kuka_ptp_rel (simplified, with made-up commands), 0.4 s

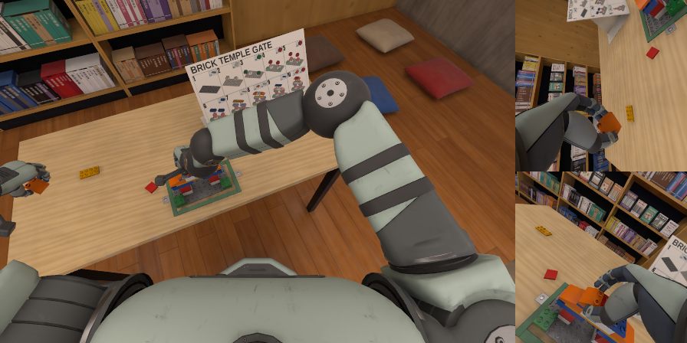R joints 103 -15 63 89 38 24 -3, 421 220 858, -10 31 -95, 93 37 2, 33, tips 13 16 104, 20 61 106, 5 62 105, -9 36 46. L joints 158 37 -64 117 -42 5 -91, 345 547 922, 15 40 -91, -94 35 0, 26, tips 13 -19 104, 20 -58 106, 5 -58 105, -8 -36 47. Torso joints 707. Base. Head 0 62. Camera 116 2 1423, 47 0 -88, 0 -100 0

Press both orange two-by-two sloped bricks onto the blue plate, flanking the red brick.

R: PTP_REL {A1 1.64, A2 0.87, A3 1.22, A4 1.31, A5 1.11, A6 -0.81, A7 0.77}
R: GRIP(45.1)
R: SET_thumb({thumb_x -0.1, thumb_y -2.3, thumb_z 0.9})
R: SET_index({index_x 0.0, index_y 2.2, index_z 0.1})
R: SET_middle({middle_x 0.0, middle_y 2.4, middle_z 0.1})
R: SET_ring({ring_x 1.1, ring_y -2.0, ring_z 8.0})
L: PTP_REL {A1 5.45, A2 1.92, A3 0.90, A4 0.34, A5 5.83, A6 -1.28, A7 -1.80}
L: GRIP(11.0)
SET_torso({t1 -1.1})
